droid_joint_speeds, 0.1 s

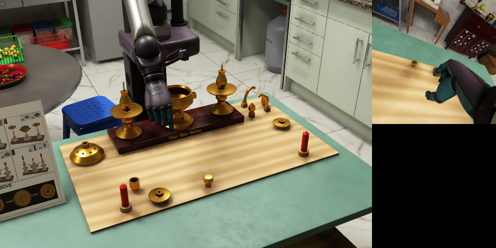R joints 37 43 23 94 -15 9 8, 635 -149 163, 5 16 -99, 96 -27 1, 32, tips 15 15 124, 15 79 126, 6 44 74, -10 40 66, -21 39 60. Torso joints 727. Base. Camera 1680 -517 809, -80 32 -50, 38 92 -3

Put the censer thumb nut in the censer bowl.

[-0.58, 0.52, -0.31, -0.71, -0.11, 0.17, 0.03, 0.67, 0.000, 0.000, 0.000, 0.000, 0.000, 0.000, 0.000, 0.000, 0.000, 0.000, 0.000, 0.000, 0.000, 0.000, 0.000, 0.000, 0.000, 0.000, 0.00]
